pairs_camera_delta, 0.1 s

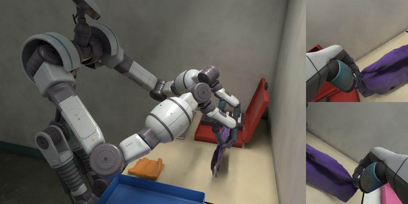R 300 177 1133, 0 93 38, 95 12 -29, 0, tips 22 54 151, 31 70 154, 6 67 153. L 378 96 1337, 0 93 38, -95 -12 30, 0, tips 22 -51 151, 29 -69 153, 6 -69 152. Base. Camera 802, 0 -92 -38

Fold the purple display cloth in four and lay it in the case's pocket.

R: position x=+0 y=+0 z=+0 thumb thumb_x=+1 thumb_y=+11 thumb_z=-4 index index_x=-1 index_y=-11 index_z=-4 middle middle_x=-1 middle_y=-2 middle_z=-1 | L: position x=+0 y=+0 z=+0 thumb thumb_x=+1 thumb_y=-11 thumb_z=-4 index index_x=+0 index_y=+8 index_z=-3 middle middle_x=+0 middle_y=+1 middle_z=-1 | base forward=+0 left=+0 turn_left=+0.0
